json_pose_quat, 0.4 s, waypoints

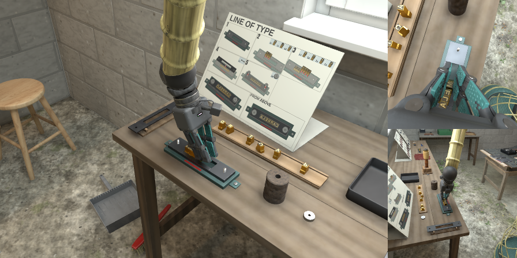R 703 -352 813, 4 -35 -94, -100 6 -7, 15. Base. Camera 150 -764 1416, 62 50 -61, 63 -77 0
{"arm": {"position": [0.703, -0.352, 0.813], "rotation": [0.105, 0.669, -0.722, 0.144], "gripper": 0.015}, "base": [0.000, 0.000, 0.000]}

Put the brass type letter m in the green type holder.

{"arm": {"position": [0.707, -0.347, 0.808], "rotation": [0.127, 0.674, -0.718, 0.119], "gripper": 0.000}}
